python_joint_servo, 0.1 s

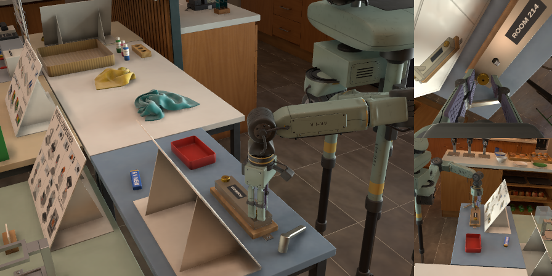R joints -100 111 85 119 69 84 -152, 551 253 871, 0 0 -100, -73 -68 0, 33. Torso joints 589. Base. Camera 951 1171 1621, -24 -85 -47, -95 29 -4
arm.servo_j([-1.754, 1.939, 1.476, 2.079, 1.207, 1.474, -2.648])
arm.gripper.move(0.033)
torso.move(0.589)
base.move(0.000, 0.000, 0.000)

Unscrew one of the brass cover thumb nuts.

arm.servo_j([-1.751, 1.909, 1.461, 2.079, 1.226, 1.500, -2.423])
